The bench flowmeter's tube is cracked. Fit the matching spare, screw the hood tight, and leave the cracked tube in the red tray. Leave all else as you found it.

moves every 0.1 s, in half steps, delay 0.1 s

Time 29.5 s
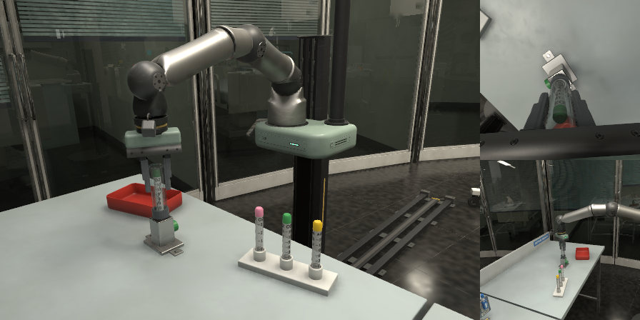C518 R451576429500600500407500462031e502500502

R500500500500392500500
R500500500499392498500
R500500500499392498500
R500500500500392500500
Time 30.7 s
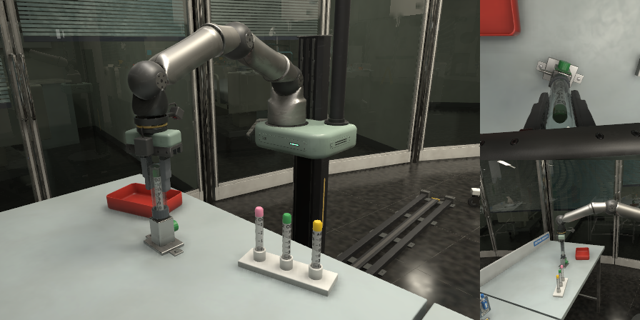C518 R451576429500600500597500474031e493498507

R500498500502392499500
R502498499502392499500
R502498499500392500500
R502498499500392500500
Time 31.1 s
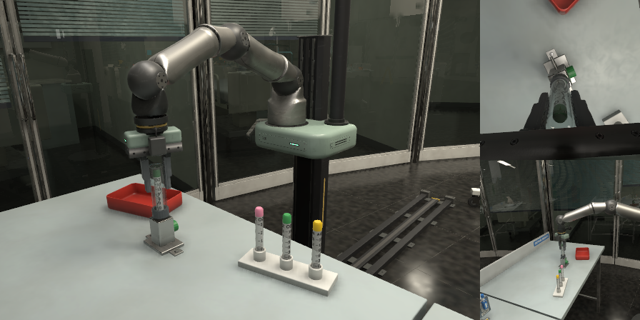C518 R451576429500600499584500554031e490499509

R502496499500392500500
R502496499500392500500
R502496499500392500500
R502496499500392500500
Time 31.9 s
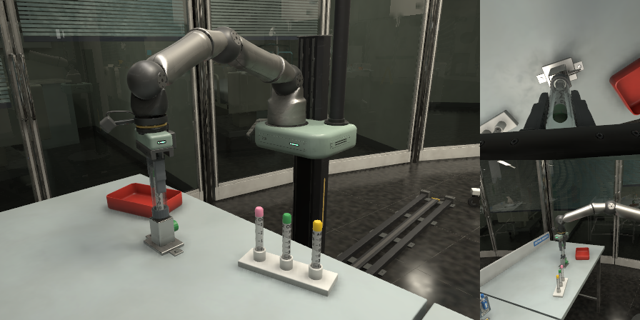C518 R451576429500600500439500579031e485501511

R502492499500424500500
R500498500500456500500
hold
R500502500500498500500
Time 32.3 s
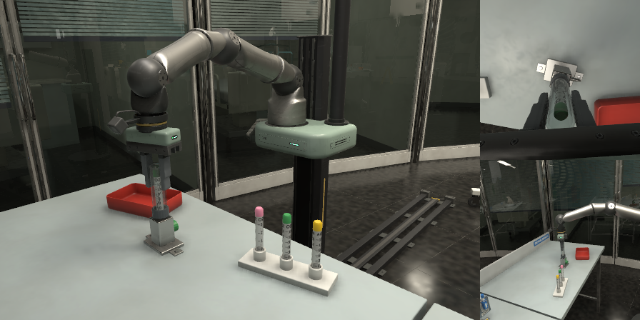C518 R451575429500600500410500544033e484502512

hold
R500498500500502500500
R501480502498510501500
R501458502498520501500
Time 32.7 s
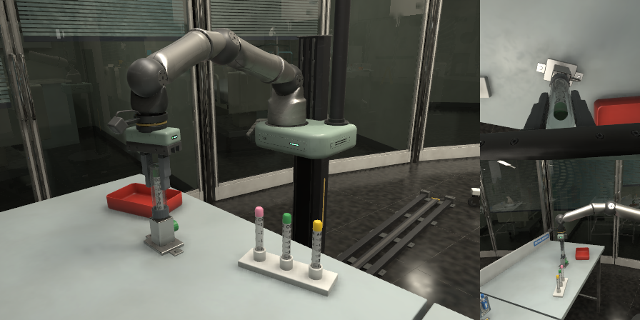C518 R451575429500600500411500545031e484502512

R501436502498530501500
R502428499497536502500
R503424500497538502500
R503424500497536502500
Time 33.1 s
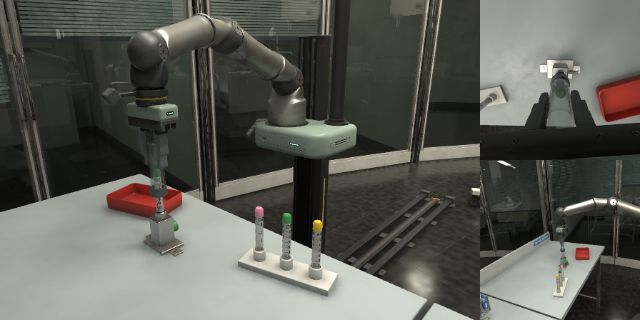C518 R451560429498600498424500565031e486495514

R501424502497536502500
R504428502498538501500
R516450500498538501500
R529480498501536502500
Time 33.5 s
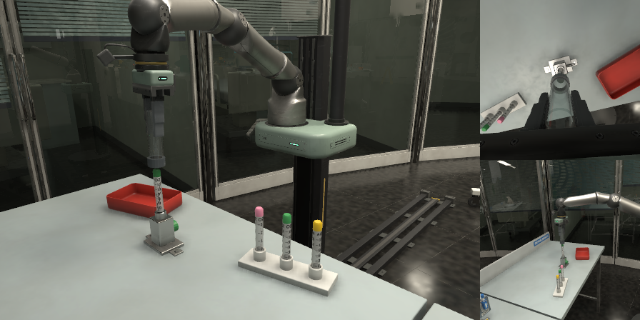C518 R452544430496600497446500584031e489489515

R542510498502538499500
R553534497502538496500
R560542496502536496500
R562544495500536497500
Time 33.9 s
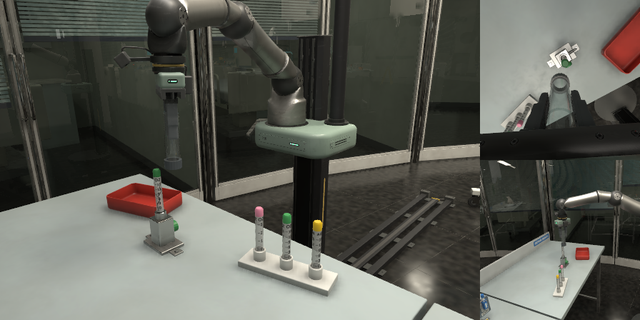C518 R462548429497600499472500596031e493484515

R559546494500538497500
R558546496500538497500
R546552497499536496500
R533558497499536496500
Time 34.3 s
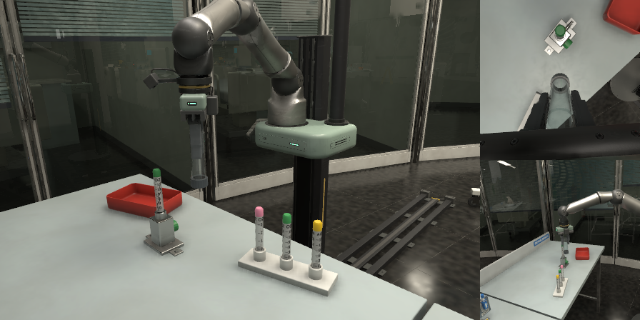C518 R475558428499600500500500600031e498482514

R516568498502538499500
R506574498500538500500
R502576499500536500500
R498576501500536500500
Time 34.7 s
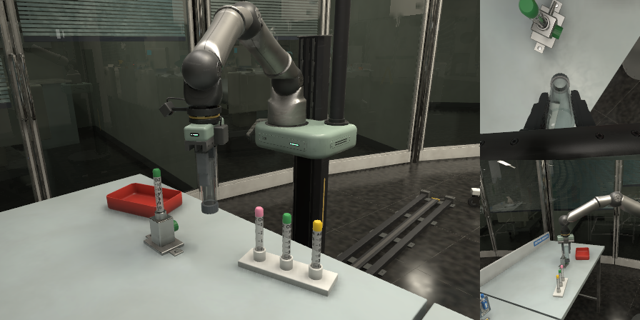C518 R478574427500600500529500596031e499485511

R500574500498536501500
R501570502498534501500
R500556500500524500500
R499542498500514500500
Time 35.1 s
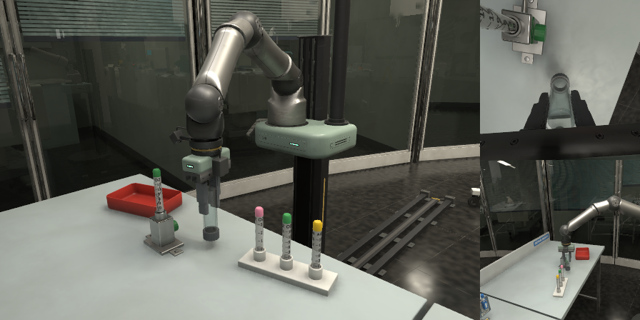C518 R479590428500600500553500585031e499492507

R498526501
R500512500
hold
R500510500
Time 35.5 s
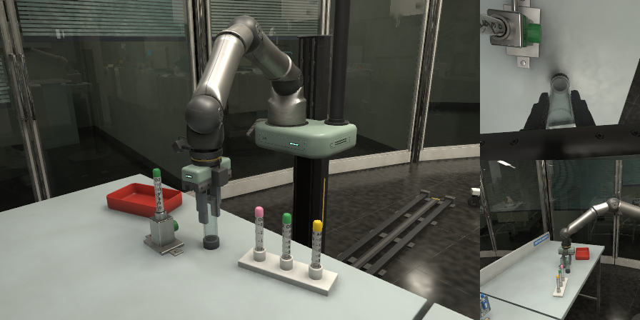C518 R478594427500600500556500583031e499495506

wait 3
R502510499
hold
hold
R502510499500500500519
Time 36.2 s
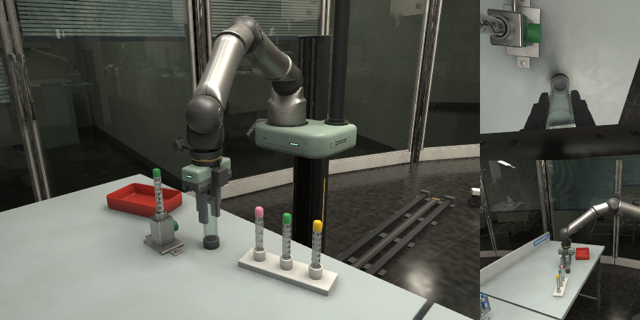C518 R478594427500600500556500583031e499495505

hold
hold
hold
R500482500496500495500
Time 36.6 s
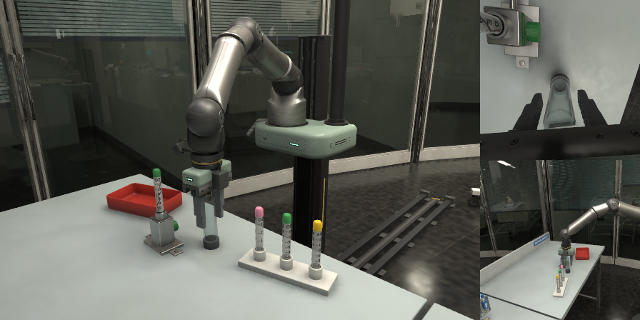C518 R479595427500600500557500582050e499496505

R503456498493502488500
R503428498488506481500
R505410496483506475500
R493406498479506473500
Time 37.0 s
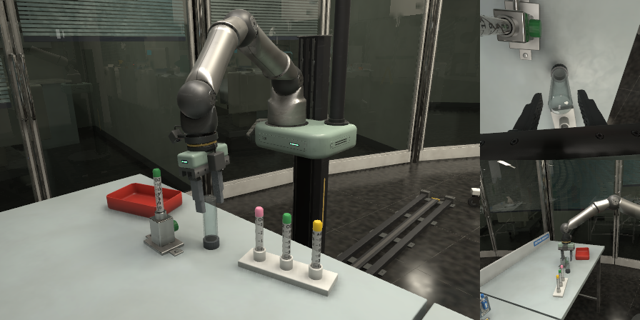C518 R479584427510599493559500581050e496490509

R474414500478508472500
R451432503478508472500
R428448505478506472500
R415460508478506472500
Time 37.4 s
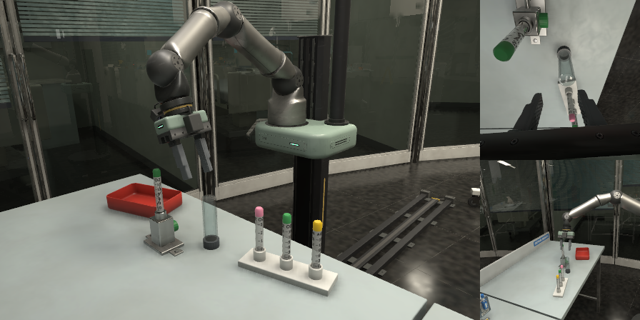C518 R472566427529592475563501577050e486483521

R412466511479508473500
R423480509477508474500
R444504503476506473500
R467530500479506476500
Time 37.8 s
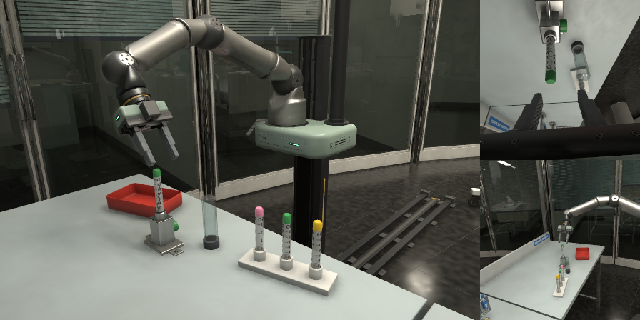C518 R454560429545579458567500574050e471491530

R488548497482506481500
R500546497487504487500
R502532499
R503516500
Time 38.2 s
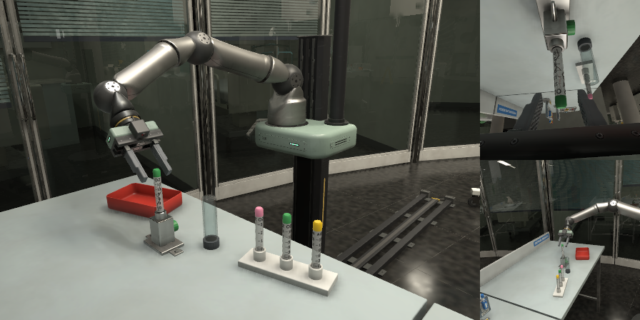C518 R451569429553567448570500572050e463502534

R500508500500500500500
hold
hold
hold
R500500500500500500461
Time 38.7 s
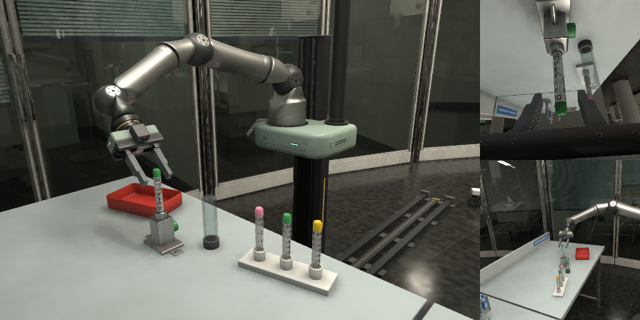C518 R451571429553567448570500572050e462503534

hold
hold
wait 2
R501500502500500500495
R501486502
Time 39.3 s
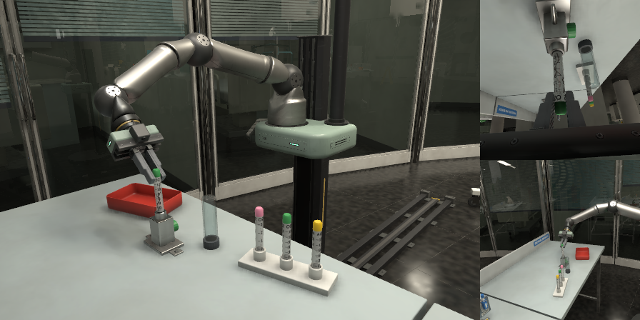C518 R451571429553567448570500572015e462503534

R500464500
R498454507502500503500
R495460517509498508500
R491480530515496516500
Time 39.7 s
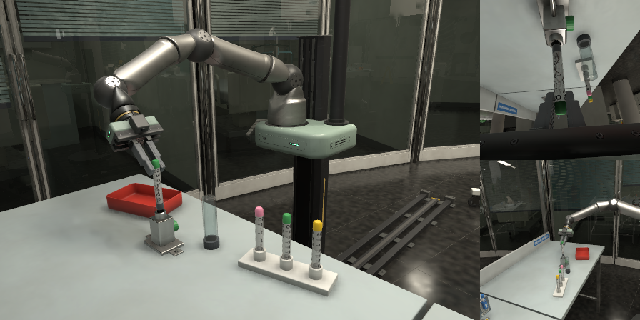C518 R451564429552568448570500571015e463499535

R486506541520494522500
R483522549524492524500
R482528552524492527500
R482530555525492529500
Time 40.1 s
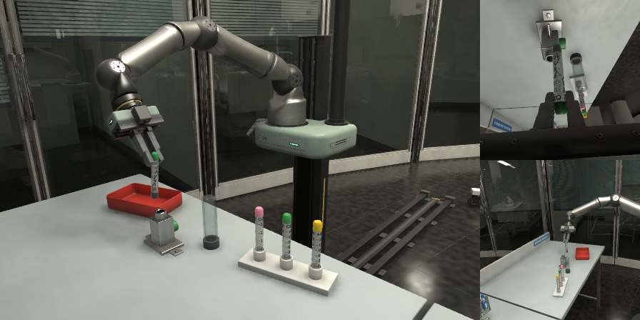C518 R448564438543581461567500574015e467491535

R481526553525492529500
R481526550523492530500
R481526553523492530500
R481524553522492528500
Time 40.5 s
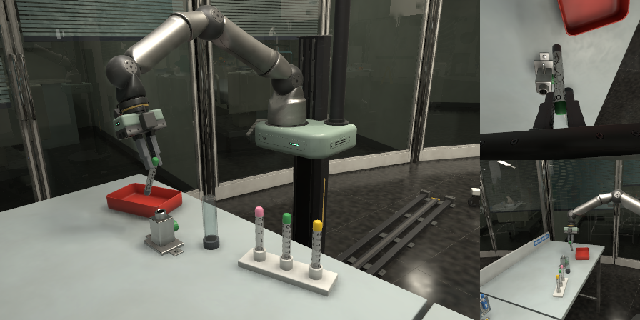C518 R444570450525595480562500578015e473483534

R479524552522492528500
R479524552522492531500
R481524553522492531500
R479522552522492531500
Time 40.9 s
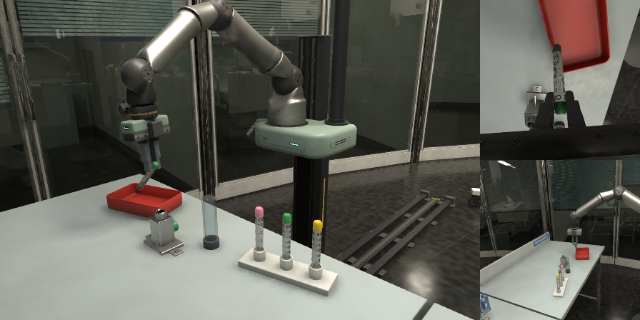C518 R440576462504600497557500582015e480477532

R479522552520492532500
R481522550520492532500
R480520549519494531500
R481526540519494531500
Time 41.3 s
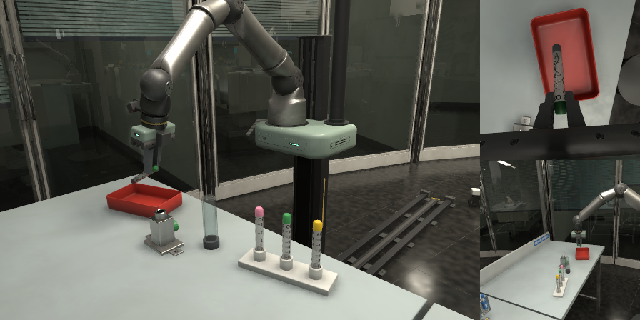C518 R435581473479597512552500586015e488473529

R485534530519492534500
R489540519519492534500
R492542509517492532500
R494538502514494527500
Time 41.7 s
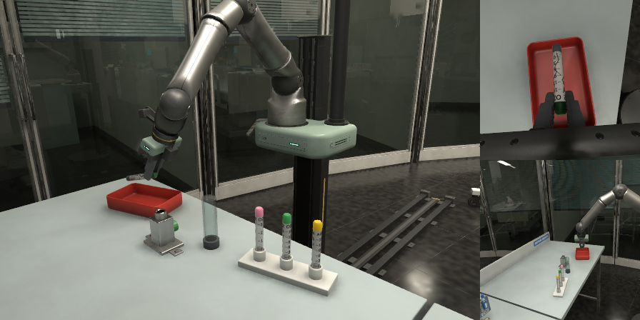C518 R432588480456587524547500588015e497475519

R497528500509496518500
R498516501506498511500
hold
hold
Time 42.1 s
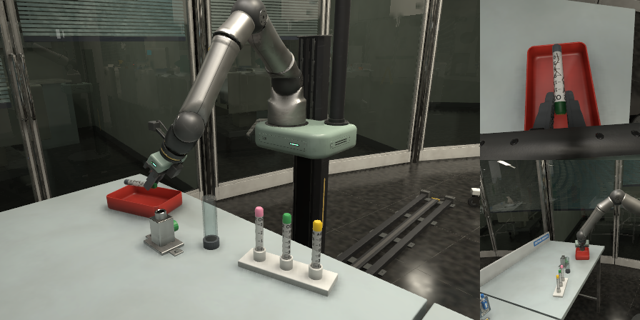C518 R431594481443577528544500590015e503482511

hold
R500526497
R500550497
R499554498
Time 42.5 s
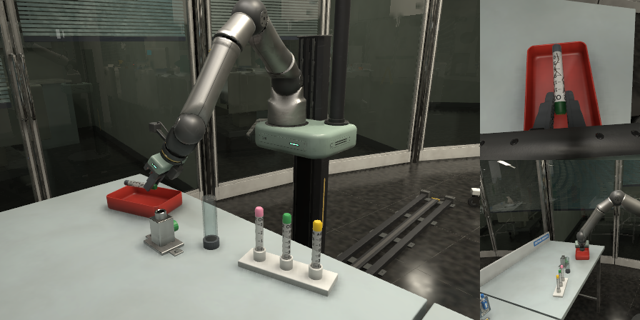C518 R431597481442577529544500590015e503484510

R500544500
R500532500
R500518500
R500506500
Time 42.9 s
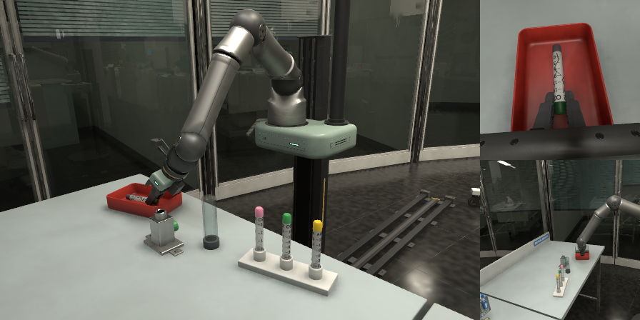C518 R431607480442577529544500590015e502491506

hold
hold
hold
R500500500500500500523
hold
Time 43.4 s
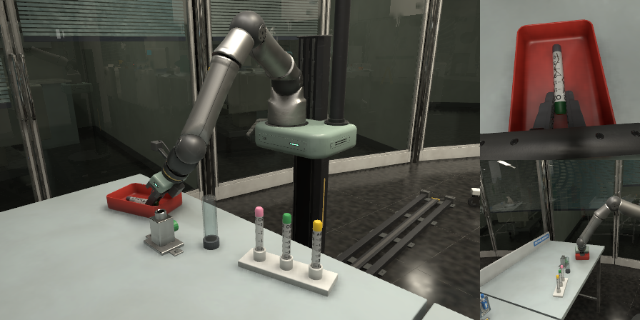C518 R431608480442577529544500590015e502492506

hold
hold
R502484499498500497500
R503454500497502492500
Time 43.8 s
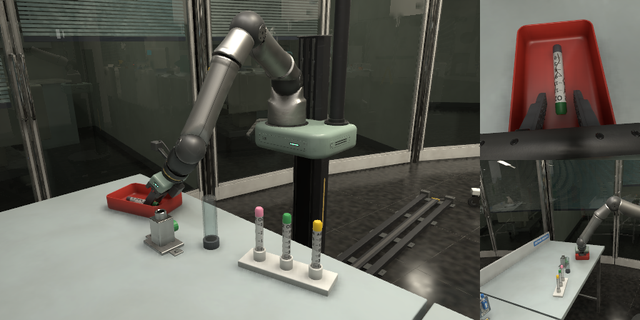C518 R431608480442577529544500590038e502492506

R512434493493504488500
R527428479492506483500
R545436460491508482500
R564452442490508480500
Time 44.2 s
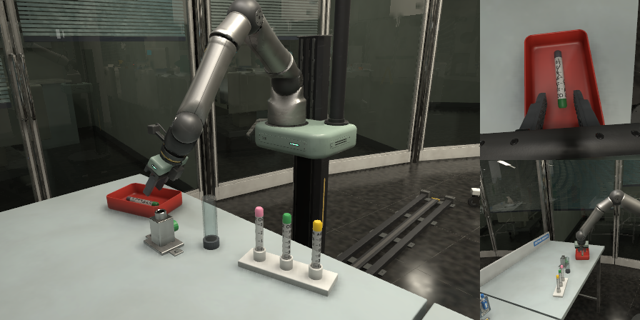C518 R434595478450583526546500589038e500481513

R577464432491508482500
R580466427491508482500
R582466426488506481500
R580466427488506481500
